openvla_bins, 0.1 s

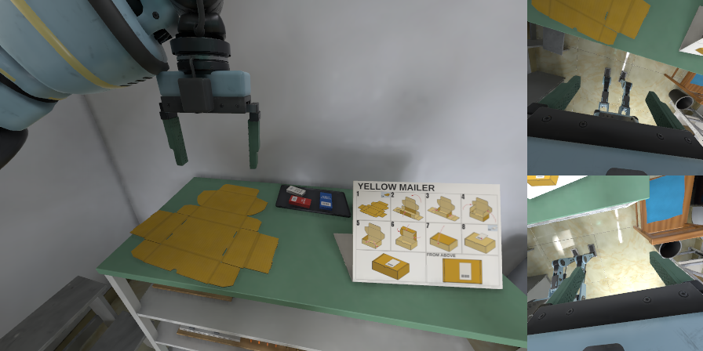R 547 133 168, 0 88 47, 99 5 -10, 110. L -76 -28 285, 0 89 46, 99 5 -10, 110. Base. Camera 529, 0 -88 -47

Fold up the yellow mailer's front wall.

128 128 128 128 128 128 255 128 128 128 128 128 128 255 129 131 128
